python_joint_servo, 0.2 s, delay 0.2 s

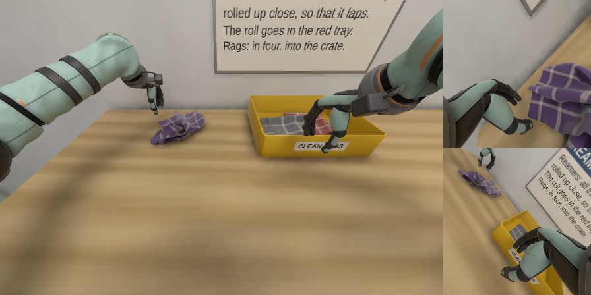R joints 98 75 -35 119 119 -118 95, 544 -189 128, 2 0 -100, 99 17 2, 40, tips 13 13 104, 18 65 105, 4 66 106. L joints 112 51 -64 55 95 -84 55, 789 214 77, 4 0 -100, -100 -1 -4, 40, tips 13 -13 104, 18 -65 105, 3 -66 105. Torso joints 78. Base. Head 0 18. Camera 289 0 320, 76 0 -64, 0 -100 0
right.servo_j([1.709, 1.308, -0.616, 2.083, 2.078, -2.060, 1.653])
right.gripper.move(0.040)
right.move_thumb(0.013, 0.013, 0.104)
right.move_index(0.018, 0.065, 0.105)
right.move_middle(0.004, 0.066, 0.106)
left.servo_j([1.962, 0.888, -1.122, 0.957, 1.651, -1.458, 0.957])
left.gripper.move(0.040)
left.move_thumb(0.013, -0.013, 0.104)
left.move_index(0.018, -0.065, 0.105)
left.move_middle(0.003, -0.066, 0.105)
torso.move(0.078)
base.move(0.000, 0.000, 0.000)
head.move(0.001, 0.314)

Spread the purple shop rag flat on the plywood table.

right.servo_j([1.709, 1.307, -0.616, 2.082, 2.077, -2.059, 1.653])
left.servo_j([1.943, 0.865, -1.113, 0.917, 1.644, -1.424, 0.896])
left.move_index(0.018, -0.066, 0.105)
head.move(0.001, 0.316)
